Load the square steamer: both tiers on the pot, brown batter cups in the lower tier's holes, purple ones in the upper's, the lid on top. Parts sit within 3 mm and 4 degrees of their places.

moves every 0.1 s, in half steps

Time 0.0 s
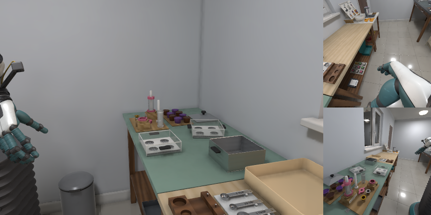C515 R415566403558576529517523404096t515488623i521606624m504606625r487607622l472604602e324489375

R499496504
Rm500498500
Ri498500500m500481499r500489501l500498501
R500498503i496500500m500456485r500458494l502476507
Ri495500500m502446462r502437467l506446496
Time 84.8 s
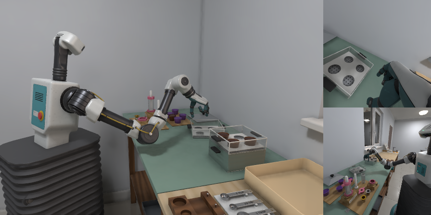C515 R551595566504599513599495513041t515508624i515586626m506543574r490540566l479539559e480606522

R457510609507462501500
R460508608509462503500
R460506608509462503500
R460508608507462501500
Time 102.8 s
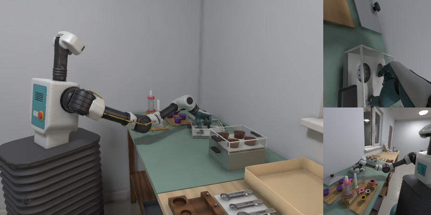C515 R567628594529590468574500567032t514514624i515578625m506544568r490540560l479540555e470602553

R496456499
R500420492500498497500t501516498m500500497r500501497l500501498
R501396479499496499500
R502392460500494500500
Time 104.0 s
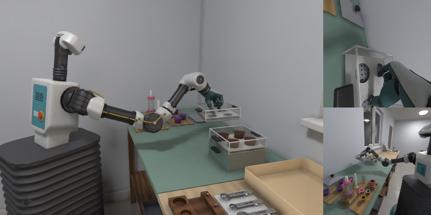C515 R574589555534590472563500577032t515514624i516578625m506545563r490543556l478542551e485593529

R516460391500490500500
R516462388500490500500
R516462391500490500500
R516462391500490500500
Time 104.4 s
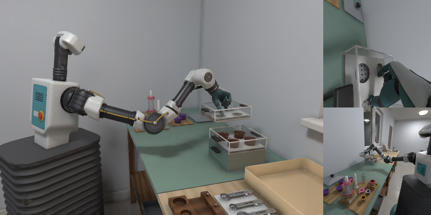C515 R578583533536590475558500582032t515514624i516578625m506545563r490543556l478542551e489588510

R517464389500490500500
R516472391501492499500
R514488392500492500500
R512510409500494500500
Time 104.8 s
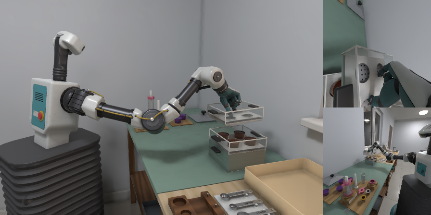C515 R582579512537590477552500585032t515514624i516578625m506545563r490543556l478542551e490581493

R508532433500496500500
R502544463
R497540483500498500500
R494526494
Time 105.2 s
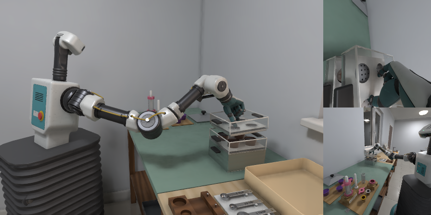C515 R584588504537590478551500586032t515514624i516578625m506545563r490543556l478542551e486580481

hold
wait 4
R494496500
hold
hold
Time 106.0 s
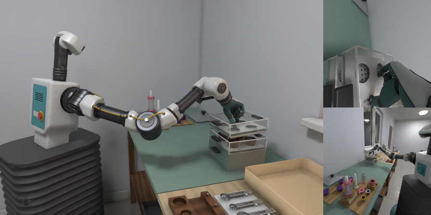C515 R584589505537590478551500586032t515514624i516578625m506545563r490543556l478542551e485580479

hold
R496498496503500506500
R497502494507500513500
R496508499
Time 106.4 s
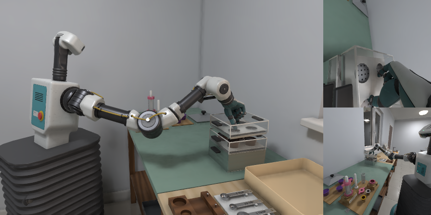C515 R584590504533593481551500586032t515514624i516578625m506545563r490543556l478542551e486580483

R494512500
R493512499
R494506497
R494504500
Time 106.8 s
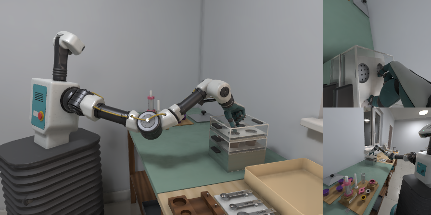C515 R584593504532593481551500586032t515514624i516578625m506545563r490543556l478542551e486580481

R496504502
R494502500
R494500500
hold
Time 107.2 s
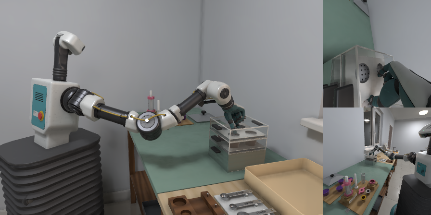C515 R584595504532593481551500586032t515514624i516578625m506545563r490543556l478542551e486581481

R494496500
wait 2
Rt500508499i500492499
R494492497t500499500i500499500
Rt500498500i500502500
Rt500496500i500504500
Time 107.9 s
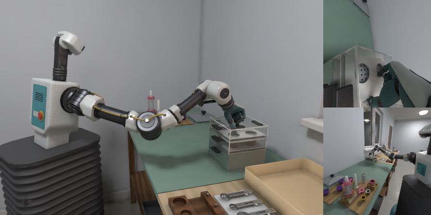C515 R584594504532593481551500586036t515511624i516580625m506545563r490543556l478542551e486581481

R494494500t500491500i500510500m500499503r500499502l500499501
Rt500490500i500512500m500500506r500496504l501498505
Rt500494500i500507500m500500506r500499505l500499504
Rt500499500m500500506r500499503l501498504
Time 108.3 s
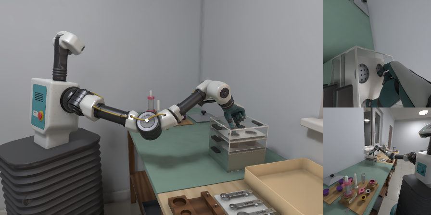C515 R583594504532593481551500586050t515502624i515591625m506544569r490541560l478540555e486581481

Ri500499500m500499505r500501504l500499504
Rm500500504l501499504
Rr500500503
R494480500t500502500i499497500m500500501r500499503
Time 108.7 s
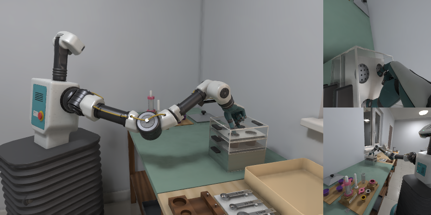C515 R583594504532593481551500586049t515503624i515590625m506544574r490541564l479539559e486581481

R494452500t501508500i500492500m500500499r500499501l500500499
R490426513500498500500t500503500i500497500m500500501r500499501l500500501
R482408530500496503500t500499500i500501500m500500501r500500501l500500501
R473414557502496504500t500497500
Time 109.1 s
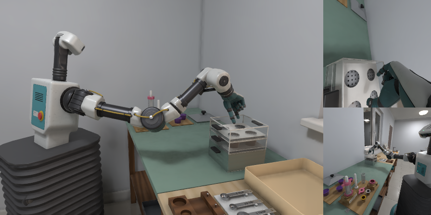C515 R582580508532593482549500587044t515506625i515587626m506544574r490540566l479539560e489577490

R464434582503494506500i500502500
R456466596502494507500
R453490604502494507500
R453508607503494508500
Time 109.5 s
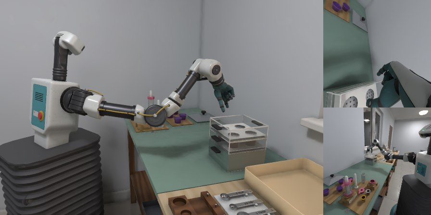C515 R574574528528595485546501589045t515505625i515588626m506544574r490540566l479539560e492577503

R453518607504494507500
R454522606503494508500
R453524607503494508500
R454524606503492508500
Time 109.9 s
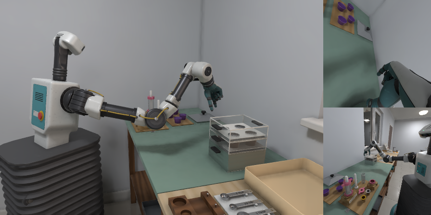C515 R565580549523596488542501591045t515505625i515588626m506544574r490540566l479539560e490584514

R454524606504492510500
R454524606504492510500
R453522604504492507500
R454524606504492507500
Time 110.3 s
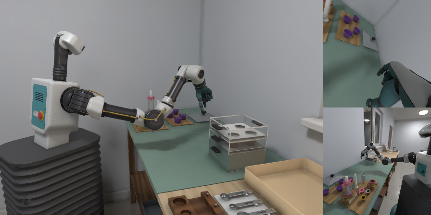C515 R556585571518598492536501593045t515505625i515588626m506544574r490540566l479539560e487589528

R456524604503492508500
R456524604503494508500
R454524606504494510500
R454524606504492510500
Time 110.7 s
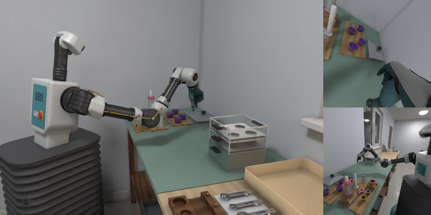C515 R547591593512599495532501595045t515505625i515588626m506544574r490540566l479539560e482591543

R454522603504492507500
R454524606503492506500
R454524606503494506500
R454524606504494507500
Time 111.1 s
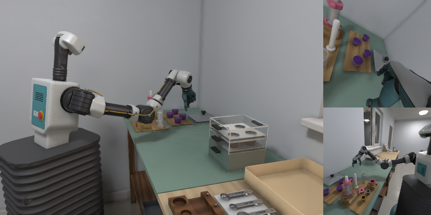C515 R539597614507600497527501596045t515505625i515588626m506544574r490540566l479539560e474590556

R454524606504494507500
R454526603503494506500
R457530600503496506500
R462538586502496504500
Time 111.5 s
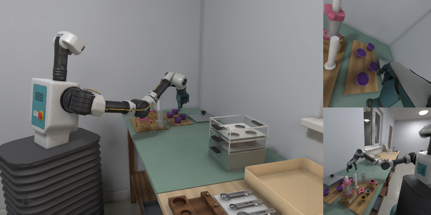C515 R530603635502600499523500597045t515505625i515588626m506544574r490540566l479539560e467585567

R472546562503496503500
R481548537
R490544516
R496528504500500500500
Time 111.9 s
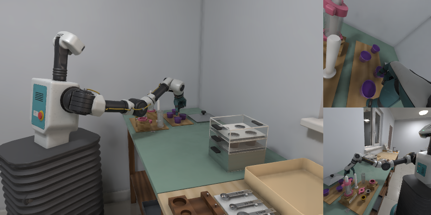C515 R527613642501600500522500598045t515505625i515588626m506544574r490540566l479539560e464585570

R496512499
hold
R496496499
hold
R499498499
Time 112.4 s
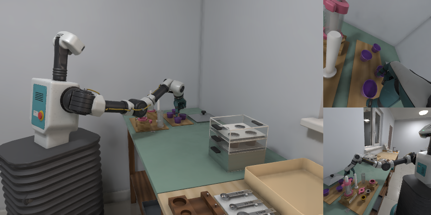C515 R527614642501600500522500598045t515505625i515588626m506544574r490540566l479539560e464585570

R499516499t500505500i500495500m500500499r500500499l500500499
R499534499501500501500t500503500i500497500m500500499r500499500l501500500
R497538497t500506500i500495500r500500499l500500499
R497528497t500499500i500499500m500500501r500500501l500500501
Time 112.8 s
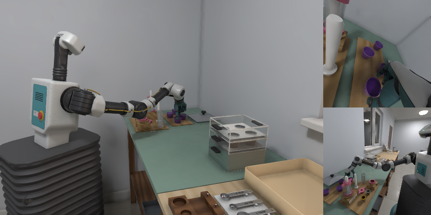C515 R528620642500600500522500598039t515510625i515583626m506544574r490540566l479539559e464588569

R497512497t500499500i500501500
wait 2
Rr500500499l500500499
hold
Rt500504500i500495500
hold
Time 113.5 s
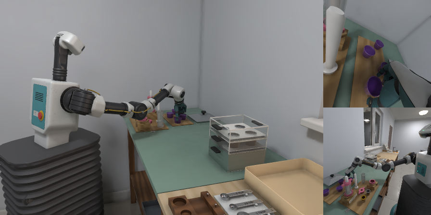C515 R528622642500600500522500598040t515509625i515584626m506544575r490540566l478539559e464589569

Rt500504500
Rt500503500i500495500
Rt500503500i500495500
Rt500503500i500495500
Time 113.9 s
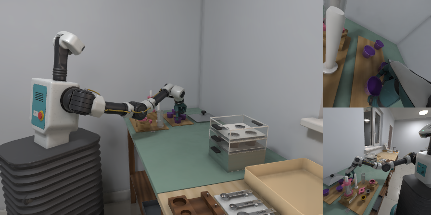C515 R528622642500600500522500598032t515513625i515577626m506544575r490540566l478539559e464589569

Rt500501500i500499500
Rt500505499i500495499m500500498r500500499
Rt501509499i501491499m500500497r500500497l501500497
Rt500508499m500500497
R496482499t500509499i501490499m500500497r500500497l501501497
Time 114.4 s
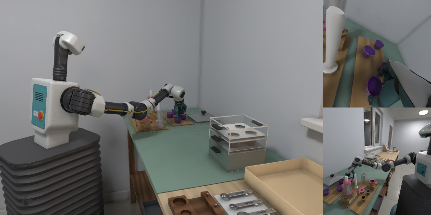C515 R528622642500600500522500598031t515514624i515576625m506544572r490540563l479539557e464589569

R496454499m500500497r500500497l501501497
R501428484m500500497
R509418459500502500500m500500497r500500497l500500498
R520424430500504500500
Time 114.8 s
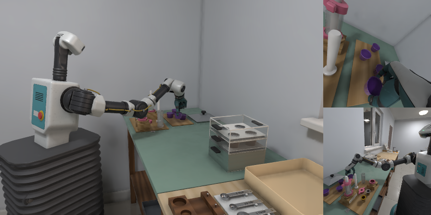C515 R529611638500600501522500597031t515514624i515576626m506544568r490540560l479540554e465586568

R528440410500506500500m500500497r500501497l500500498
R532452400500506500500
R531460395499506501500m500500497l500501498
R531460395499506501500r499501499
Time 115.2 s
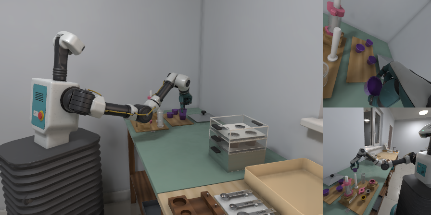C515 R535601619500600501526499596031t515514624i515576626m506544565r490541557l479540552e472591559

R530462396499506501500
R531460395500506500500t501510499m500501499r500501499l500501499
R531462395500508500500
R531462395500508500500
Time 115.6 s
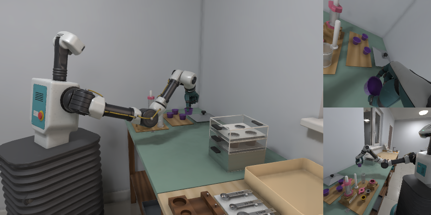C515 R542594598500600501531499595031t515514624i515576626m506545563r490542556l478541551e480592545

R531460397500508500500t501509499r499501499
R531462397499508501500
R531462397499508501500
R530462396500508500500
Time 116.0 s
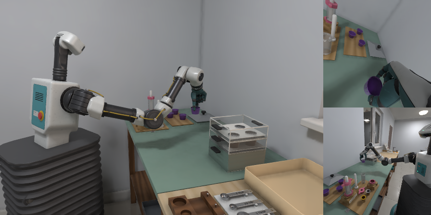C515 R549587577500600500536500593031t515514624i515576626m506545563r490543556l478542550e487589530

R531460395500508500500
R531460395500508500500
R530460396500508500500
R530462396499508499500
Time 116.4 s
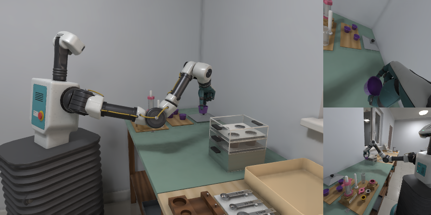C515 R556580556500600501542500591031t515514624i515576626m506545563r489543556l478542550e491583516

R531462397499508499500
R531460395500506500500
R530460396500506500500
R530462396500506500500
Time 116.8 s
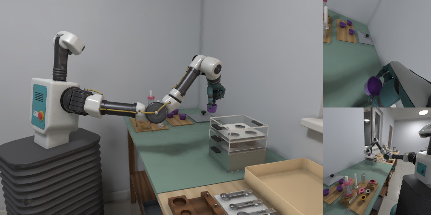C515 R563573535499600501546500589031t515514624i515576626m506545563r489543556l478542550e493573507

R531464397499506499500
R526474406499506499500
R521490420
R514506442499504499500
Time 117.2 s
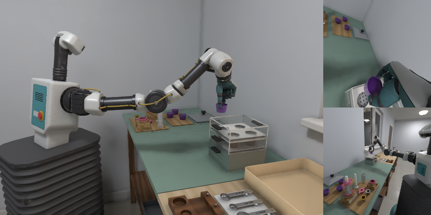C515 R570569516499600501549500587031t515514624i515576626m506545563r489543556l478542550e493559506

R506520464
R500520483
R497510494
R494500500
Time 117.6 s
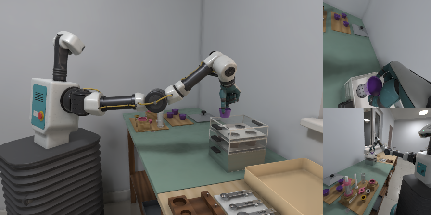C515 R572572511500600500550500587031t515514624i515576626m506545563r489543556l478542550e493559503

hold
hold
hold
hold
R492498500
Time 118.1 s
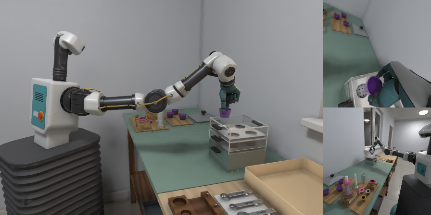C515 R572572511500600500550500587031t515514624i515576626m506545563r489543556l478542550e493559503

hold
hold
R493496502
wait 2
R494512503
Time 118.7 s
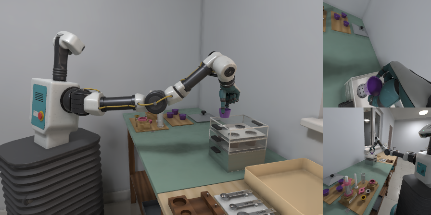C515 R571573511500600500550500587031t515514624i515576626m506545563r489543556l478542550e493560503

R493528504
R493536502
R494534500
R494534500
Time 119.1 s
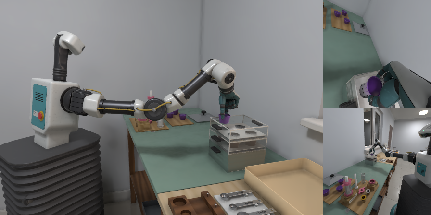C515 R571580512500600500550500587031t515514624i515576626m506545563r489543556l478542550e492568498

R493534502
R494530500
R494526500
R494520500
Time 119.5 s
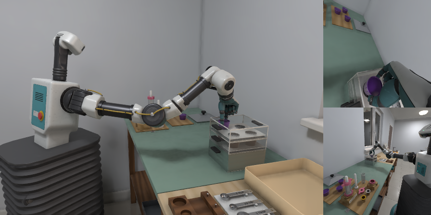C515 R571587512500600500550500587031t515514624i515576626m506545563r489543556l478542550e491574493

R494514500501500499500
R496508499
R493504499
R494500500
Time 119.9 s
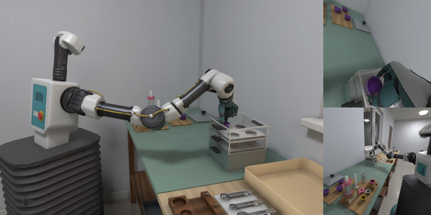C515 R571589512500600501550499587031t515514624i515576626m506545563r489543556l478542550e490576490

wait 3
Rt500505500i500496500
Rt500501500i500501500
Rt500498500i500502500
Rt500496500i500504500
Rt500493500i500509500m500499503r500499502l500499501
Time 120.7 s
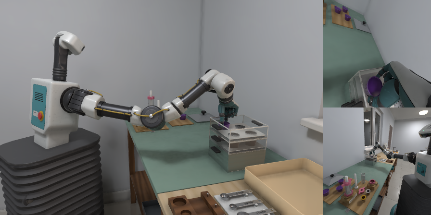C515 R571589512500600501550499587035t515512624i515578626m506545563r489543556l478542550e490576490

Rm500499506r500498506l500499503
Rt500499500i500504500m500500506r500499504l501498506
Rm500500506r500500503
R494484500m500500505r500499505l500500502
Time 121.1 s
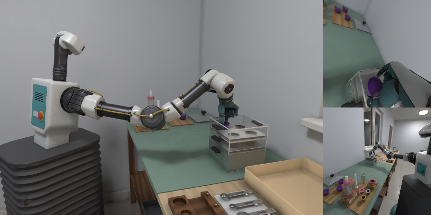C515 R571589512500600501550499587042t515508624i515585626m506544570r490541560l478539556e490576490

R494462500l500500502
R494440506m500500502r500500504
R493426516500498500500
R491434541500496500500l501500502
